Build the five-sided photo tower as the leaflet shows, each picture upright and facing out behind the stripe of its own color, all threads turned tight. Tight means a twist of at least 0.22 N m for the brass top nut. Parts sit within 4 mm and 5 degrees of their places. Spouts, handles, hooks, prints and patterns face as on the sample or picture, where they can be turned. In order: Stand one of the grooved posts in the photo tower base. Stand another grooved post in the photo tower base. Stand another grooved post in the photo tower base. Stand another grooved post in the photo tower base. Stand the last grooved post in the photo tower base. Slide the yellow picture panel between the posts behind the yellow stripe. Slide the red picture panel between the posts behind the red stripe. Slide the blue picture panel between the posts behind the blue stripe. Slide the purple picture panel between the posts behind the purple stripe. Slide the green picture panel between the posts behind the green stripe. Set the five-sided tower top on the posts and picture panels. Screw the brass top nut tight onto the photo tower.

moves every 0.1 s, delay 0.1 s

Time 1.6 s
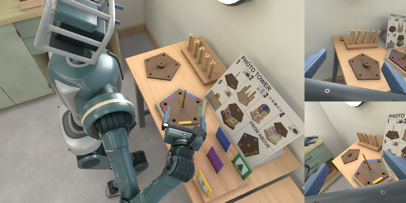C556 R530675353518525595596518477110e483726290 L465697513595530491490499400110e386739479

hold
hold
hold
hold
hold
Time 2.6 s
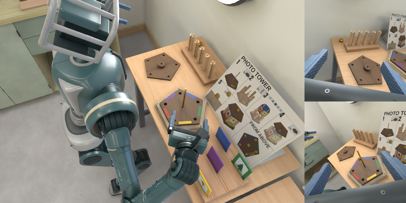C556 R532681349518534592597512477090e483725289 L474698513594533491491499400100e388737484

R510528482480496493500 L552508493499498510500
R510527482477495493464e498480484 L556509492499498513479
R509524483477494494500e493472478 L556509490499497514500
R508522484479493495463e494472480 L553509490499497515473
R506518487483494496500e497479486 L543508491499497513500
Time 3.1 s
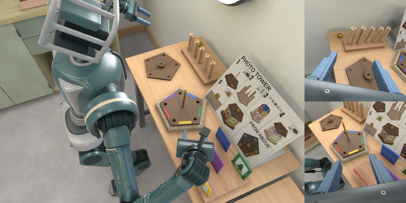C556 R537695339515565574599492486045e482715281 L503703508584554492494494400061e397719511

R504513490487496497500e498484490 L531506493499497510500
R503510492489496497500e498485492 L525504494499497508500
R503509492490496498500e500487494 L523504495499497508500e527470520
R504510492489496498500e502489495 L524505495499497509490e540494510
R505513490486495498500 L527506491499497510500e555513502
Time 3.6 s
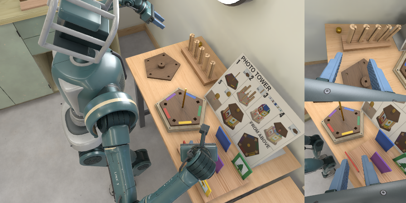C556 R539701334513579559599486497026e481707277 L517706504573568495501492400042e413703525

R505516488484493498500 L531506487499497511500
R506517486483492498500e503479493 L532506486500497512500
R508521482480490498500e503475492 L538507482500496514500
R510526478475487499500 L545508476500495516500
R511529475474487500500 L549508471500495517500
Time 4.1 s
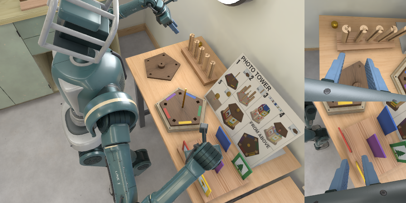C556 R543712326508596528597486521026e484696274 L537710495554584499510493401041e450707519

R512529474477488501500 L548508469501495517500
R510525478483491501500 L546508467501495515500
R507519484489494501500 L546508466501495513500
R504510491 L544507468501496511500
R502503497 L539506471501496508500
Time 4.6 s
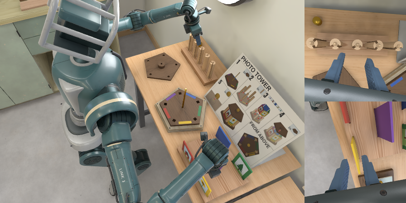C556 R548723315504600502592496538026e487691273 L563714478528596504519499402041e484696498

R500500500500500500500 L530505478500498505500
L521504486500499502500
L512502493
hold
hold
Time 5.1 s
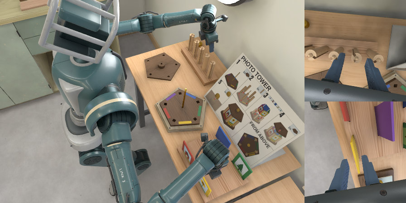C556 R548724315504600502592496538026e487691273 L573715470523597506522501402041e493689487

L500501500499500500500
hold
hold
L501507499
L502514497
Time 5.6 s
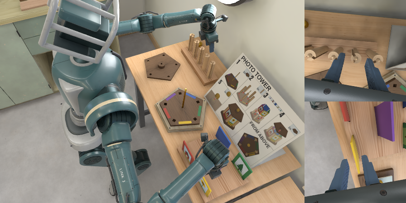C556 R548723315504600502592496538026e487691273 L573717470523597505522500402041e493690487

L502522497
L501527497
L500529498
L500527500
L500522501
